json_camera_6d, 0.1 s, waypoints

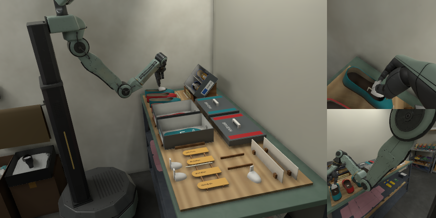R -36 -197 2029, 8 90 44, -15 -42 89, 3, tips 20 41 148, 22 71 150, 8 53 78, -14 51 69. Base. Camera 767, -7 -91 -41
{"arm": {"position": [-0.036, -0.197, 2.029], "rotation": [-0.985, 0.143, -0.102, -0.153, -0.421, 0.894], "gripper": 0.003, "thumb": [0.020, 0.041, 0.148], "index": [0.022, 0.071, 0.150], "middle": [0.008, 0.053, 0.078], "ring": [-0.014, 0.051, 0.069]}, "base": [0.000, 0.000, 0.000]}

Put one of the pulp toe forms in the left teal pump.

{"arm": {"position": [-0.035, -0.187, 2.034], "rotation": [-0.990, 0.121, -0.077, -0.120, -0.414, 0.902], "gripper": 0.001, "thumb": [0.021, 0.047, 0.147], "index": [0.022, 0.066, 0.149], "middle": [0.008, 0.053, 0.078], "ring": [-0.014, 0.050, 0.069]}, "base": [0.000, 0.000, 0.000]}
